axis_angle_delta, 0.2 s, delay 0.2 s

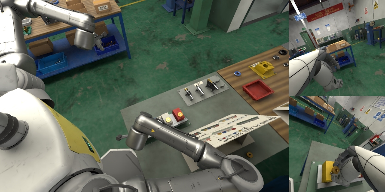R 352 -54 127, 0 0 -100, 80 61 0, 22, tips 15 31 134, 25 68 135, 7 69 135, -11 46 60. L 499 422 360, 35 15 -93, -25 -94 -24, 33, tips 15 -26 134, 26 -75 135, 7 -75 135, -11 -43 71. Base. Camera 216 -300 880, 33 44 -84, 71 -70 -9

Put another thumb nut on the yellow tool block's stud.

right position: 0.1 -0.1 -0.4; gripper: 0.7; thumb: -0.1 1.7 -0.5; index: -0.1 -0.8 -0.2; middle: 0.0 -0.7 -0.2; ring: 0.0 0.0 0.0
left position: 0.0 0.0 0.0; gripper: 3.3; thumb: 0.0 0.0 0.0; index: 0.0 0.0 0.0; ring: 0.0 0.0 0.0
base: 0.0 0.0 0.0
